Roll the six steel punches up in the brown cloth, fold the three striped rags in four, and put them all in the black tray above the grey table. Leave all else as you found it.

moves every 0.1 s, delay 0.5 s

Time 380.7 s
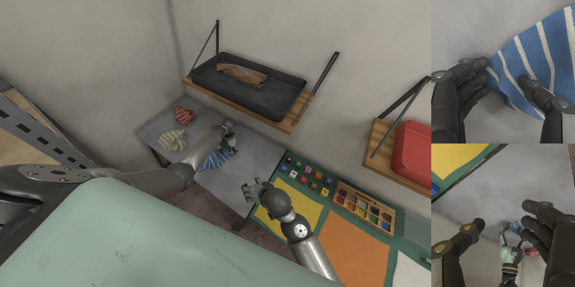C555 R541667309498587550408518465050t500465645i523534647m500533646r477533646e578635199 L515700376503600501401503485035t500528645i523475646m500475647r477476647e467624301 E523554

L499503498500501498500i500504500m500505500r500506500
L499503498500501498500t500497501i500504500m500505500r500506500
L499503498500500497500t500496500i500504500m500505500r500506500
Lt500496500i500504500m500505500r500506500
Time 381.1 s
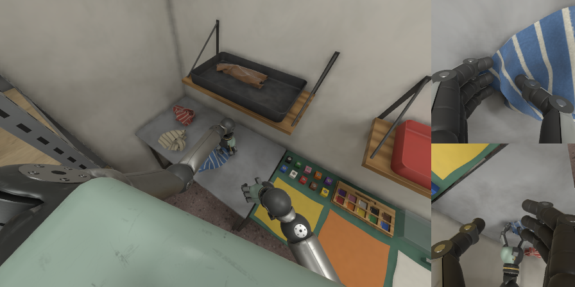C555 R541667309498587550408518465050t500465645i523534647m500533646r477533646e578635199 L514700376505600501401505485026t500524644i523479646m500481647r477481647e466625300 E523554

Lt500496501i500504501m500505500r500506500
Lt500497501i500504500m500505500r500506500
Lt500497501i500505500m500505500r500506500
Lt500496501i500506500m500505500r500506500
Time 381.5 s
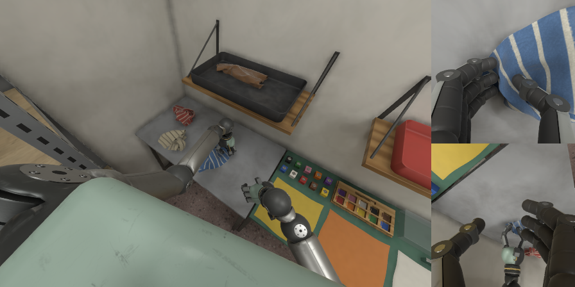C555 R541667309498587550408518465050t500465645i523534647m500533646r477533646e578635199 L514700376507600501401507486016t500520644i523484646m500486647r477488647e466626299 E523554

Li500505500m500506500r500506500
Lt500496501i500505500m500506500
Lt500496500i500506499m500506499
Lt500501500i500506500r500501499
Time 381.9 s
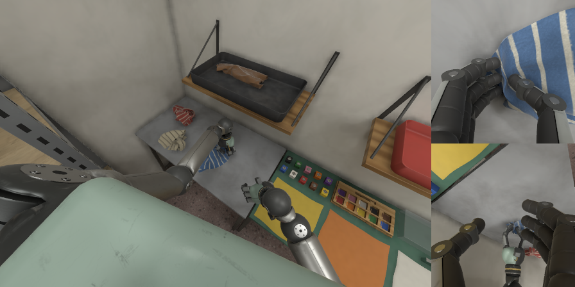C555 R541667309498587550408518465050t500465645i523534647m500533646r477533646e578635199 L514700376508600501401508486006t500516644i523488647m500492647r477494647e466626299 E523554

Li500505500m500503499
Lt500495498i500501499m500505497r500502498
Lt500487495i500504497m500509496r500506497
Lt500480491i500507495m500513494r500509495
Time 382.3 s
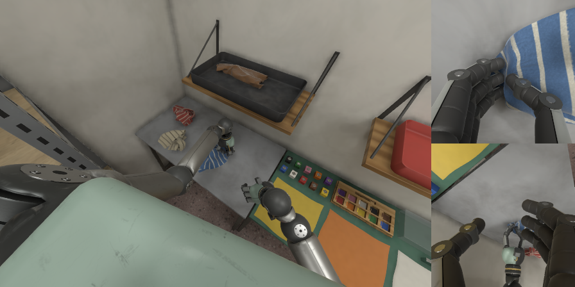C555 R541666309498587550408518465050t500465645i523534647m500533646r477533646e578635199 L514700376508600501401508486000t500513645i523494647m500495648r477500647e466626299 E523554

Lt500480490i500507496m500514494r500509496
hold
hold
hold
